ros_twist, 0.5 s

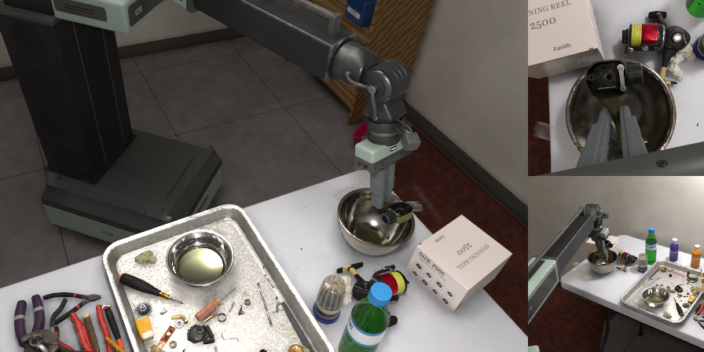R 905 -437 133, 22 -15 -96, -59 -81 0, 12. Camera 837 -1148 828, -18 69 -70, 95 31 6

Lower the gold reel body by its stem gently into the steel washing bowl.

twist: {linear: {x: 0.000, y: 0.000, z: -0.098}, angular: {x: 0.00, y: 0.00, z: 0.00}}
gripper: {position: 0.000}
